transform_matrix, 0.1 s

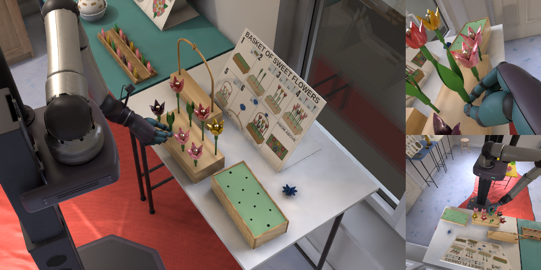R 370 172 892, 82 1 -57, 1 -100 0, 0, tips 15 39 124, 16 56 126, 6 44 71, -10 40 63, -21 39 57. Base. Camera 10 -904 2284, 26 57 -78, 91 -41 0
matrix: 0.573 0.008 0.819 0.370 0.006 -1.000 0.006 0.172 0.819 0.001 -0.573 0.892; gripper: 0.000; thumb: 0.015 0.039 0.124; index: 0.016 0.056 0.126; middle: 0.006 0.044 0.071; ring: -0.010 0.040 0.063; little: -0.021 0.039 0.057
base: 0.000 0.000 0.000

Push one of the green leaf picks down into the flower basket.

matrix: 0.573 0.008 0.820 0.370 0.006 -1.000 0.006 0.171 0.820 0.002 -0.573 0.913; thumb: 0.016 0.043 0.123; index: 0.017 0.053 0.124; middle: 0.006 0.044 0.069; ring: -0.010 0.041 0.062; little: -0.021 0.040 0.055
